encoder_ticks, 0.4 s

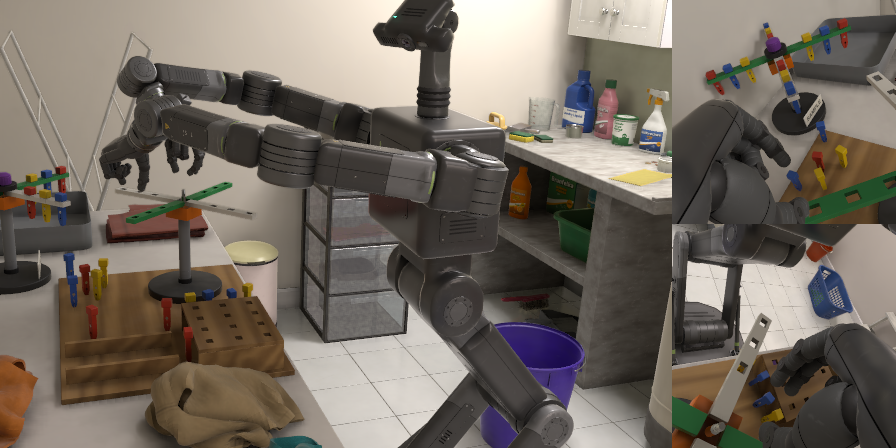R joints 107 49 -96 67 136 -113 -106, 442 -319 1115, -2 5 -100, -70 71 5, 31, tips 15 24 124, 23 69 125, 6 69 125, -10 40 66, -21 39 60. L joints 101 -6 -91 51 104 -46 19, 564 -219 1115, -12 -35 -93, -74 65 -15, 17, tips 15 -24 125, 15 -70 126, 6 -44 74, -10 -40 66, -22 -39 59. Torso joints 318. Base. Camera 684 1395 1542, -32 -90 -30, -95 32 4
3265,2611,950,2808,3593,757,838,31,15,24,124,23,69,125,6,69,125,-10,40,66,-21,39,60,3193,1985,1016,2631,3229,1530,2266,17,15,-24,125,15,-70,126,6,-44,74,-10,-40,66,-22,-39,59,318,0,0,2048

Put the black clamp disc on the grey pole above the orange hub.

3264,2613,950,2806,3591,756,834,31,15,23,124,24,68,125,6,69,125,-10,40,66,-21,39,60,3193,1979,1016,2624,3229,1529,2265,18,15,-24,125,15,-69,126,6,-44,74,-10,-40,66,-21,-39,59,318,-3,-30,2062
